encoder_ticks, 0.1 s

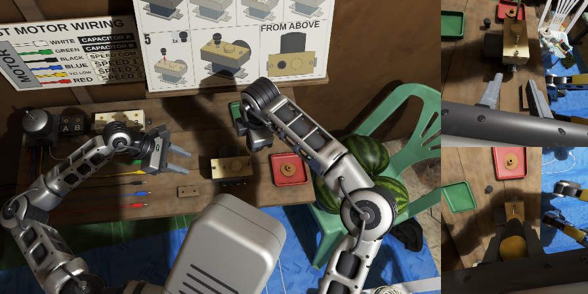R joints 126 11 -114 72 -53 88 117, 483 -42 1013, 0 -1 -100, -90 -43 0, 29. L joints 55 56 -50 108 -75 68 -42, 442 131 888, 9 -73 -68, -99 -13 0, 40. Torso joints 300. Base. Camera 77 -44 1860, 40 8 -91, 20 -98 0
3477,2170,754,2864,1450,3051,3382,29,2678,2686,1474,3275,1195,2818,1573,40,300,0,0,2048

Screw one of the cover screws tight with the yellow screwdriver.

3460,2178,791,2858,1422,3074,3185,19,2678,2686,1474,3274,1195,2818,1573,40,301,0,0,2048
